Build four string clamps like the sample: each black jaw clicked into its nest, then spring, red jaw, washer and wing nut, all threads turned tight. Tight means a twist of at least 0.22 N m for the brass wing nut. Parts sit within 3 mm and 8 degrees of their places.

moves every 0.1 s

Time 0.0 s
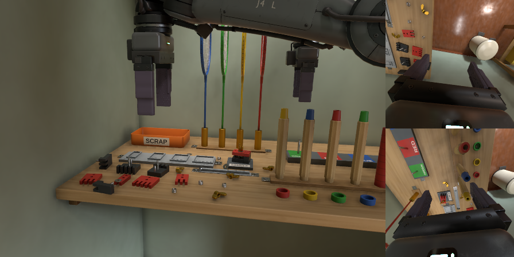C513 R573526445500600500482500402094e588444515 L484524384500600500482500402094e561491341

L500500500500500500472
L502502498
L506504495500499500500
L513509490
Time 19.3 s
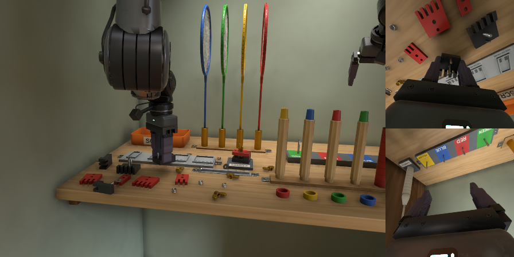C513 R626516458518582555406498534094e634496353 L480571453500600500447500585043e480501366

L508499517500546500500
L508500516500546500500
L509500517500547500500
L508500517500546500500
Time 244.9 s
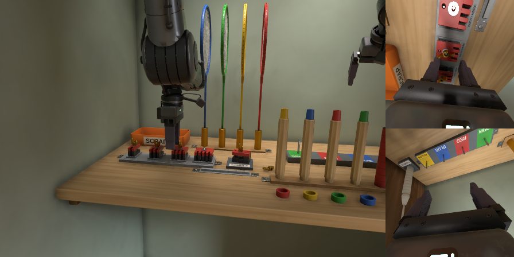C513 R626516458518582555406498534094e632498354 L486568474500600500481500402046e491500391

L521501497
L526501495
L525501494
L517500492
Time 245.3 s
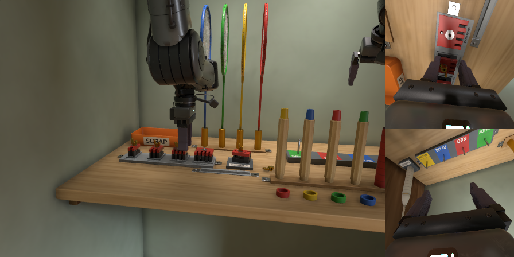C513 R626516458518582555406498534094e632498354 L496569472500600500481500402046e493500390

L505500483
L496500475
L489501480
L484501491
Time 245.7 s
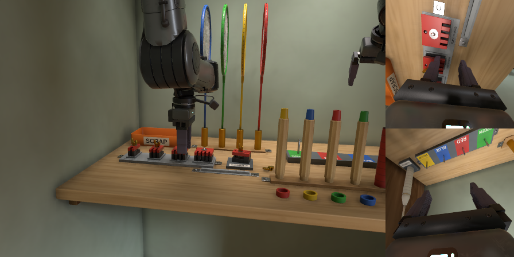C513 R626517458518582554406498534094e631498354 L495568464500600500481500402046e491501383

L478500502
L474500506
L476500506
L482500507
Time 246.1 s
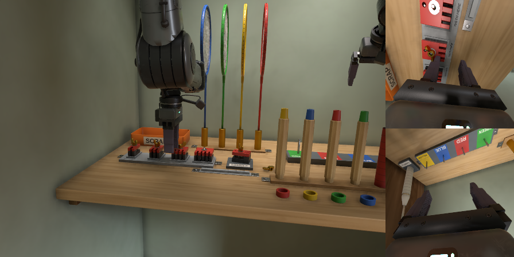C513 R626516458518582555406498534094e632498354 L485569466500600500481500402046e490501384

L495500517
L505500525
L512500520
L516499508
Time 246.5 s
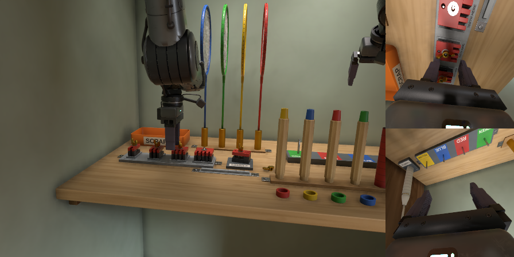C513 R626516458518582555406498534094e632498354 L486569474500600500481500402046e491500391

L521500498
L525500495
L525500494
L517500495
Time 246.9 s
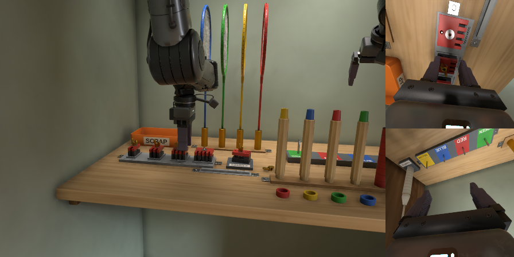C513 R626516458518582555406498534094e632498354 L495569472500600500481500402046e493500390

L501500503
L489500511
L487500512
L490500507
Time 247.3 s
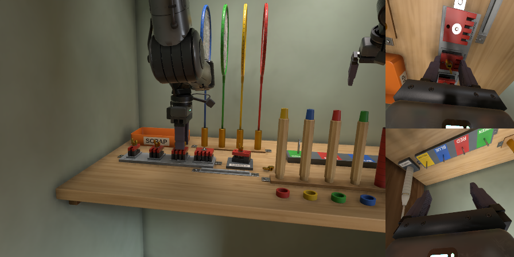C513 R626516458518582555406498534094e632498354 L492569476500600500481500402046e494500393

hold
L499500500
L500500500500500500460
L500500501500500500460
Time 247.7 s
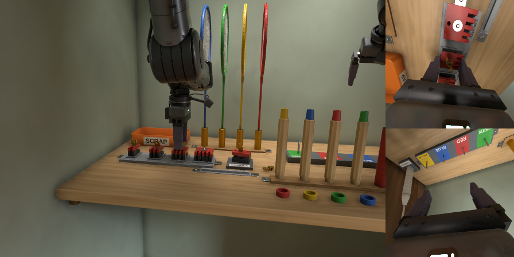C513 R626516458518582555406498534094e632498354 L492569476500600500481500402046e494500394

L500500500500500500460
hold
hold
L500500500500500500467
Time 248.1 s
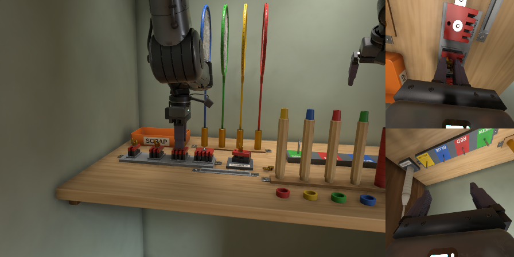C513 R626516458518582555406498534094e632498354 L492569476500600500482500402014e494499394

hold
hold
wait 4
L500500500500511500500
L500500500500522500500
